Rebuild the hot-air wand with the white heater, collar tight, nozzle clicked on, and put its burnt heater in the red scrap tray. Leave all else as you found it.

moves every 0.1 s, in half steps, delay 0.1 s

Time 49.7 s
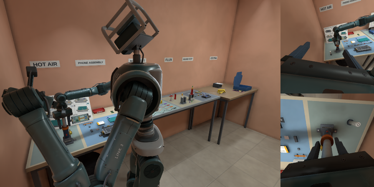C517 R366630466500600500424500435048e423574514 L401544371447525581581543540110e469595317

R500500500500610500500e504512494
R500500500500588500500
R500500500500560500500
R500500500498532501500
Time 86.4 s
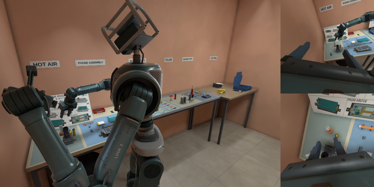C517 R358618481456589515552511584042e432569530 L401543371447525581581543540110e469594317

R473522396507464497500
R473520396507464497500
R475522397507466497500
R476522399508466499500
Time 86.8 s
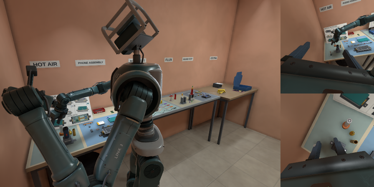C517 R352623458456589508528505596042e422572515 L401543371447525581581543540110e469594317

R478528409508468499500
R482540434506476498500
R490550461502486499500
R497550484
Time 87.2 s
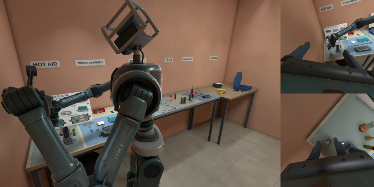C517 R347631441457590504508500600042e416574499 L401543371447525581581543540110e469594317

R500536496
R500518500
hold
hold
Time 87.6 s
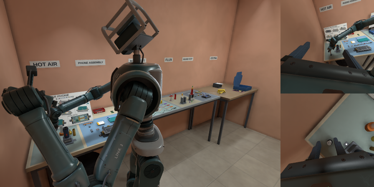C517 R347638440456590503507500600042e417577496 L401543371447525581581543540110e469594317

R502512504
R502526506
R502536504
R501540502500500500484
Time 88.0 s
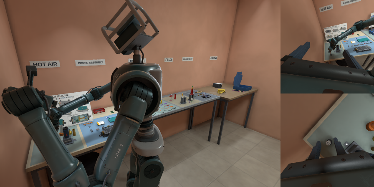C517 R347641441456590503507500600042e417578496 L401543371447525581581543540110e469594317

R500534500
R500524500
hold
R500504500
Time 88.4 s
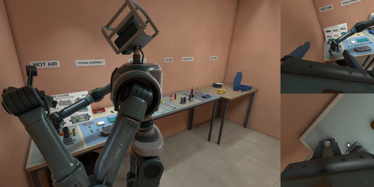C517 R347648441456590503507500600026e419581494 L401543371447525581581543540110e469594317

R500500500
R500500500500500500481
hold
hold
hold
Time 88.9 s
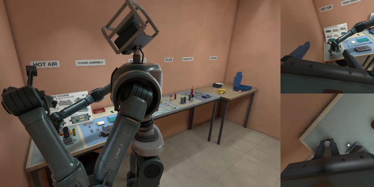C517 R347648441456590503507500600015e419581494 L401543371447525581581543540110e469594317

hold
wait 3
R500484500
R501464502
R507444510500496500500
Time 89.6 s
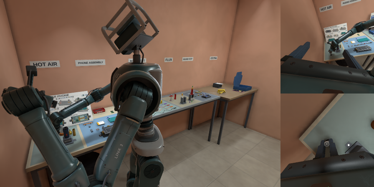C517 R347647441456590503507500600014e419581494 L401543371447525581581543540110e469594317

R512432519500492500500
R520424531499492498500
R529422542501492497500
R535426550502490499500
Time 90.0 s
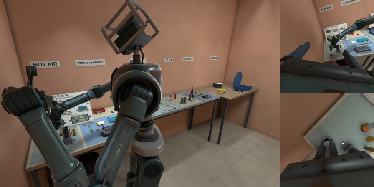C517 R350633445456590501503500600014e418575503 L401543371447524581581543540110e469594317

R537430556500490500500
R539434560499490498500
R540446559499490498500e530460570
R536468554500492500500e532468560
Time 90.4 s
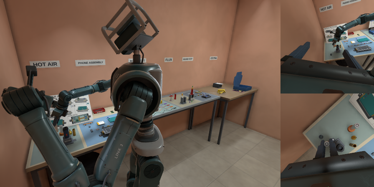C517 R358617456456590497495500600014e423568520 L401543371447524581581543540110e469594317

R530490546502494499500e533486547
R519514529502496499500
R507526512500498500500
R503520503
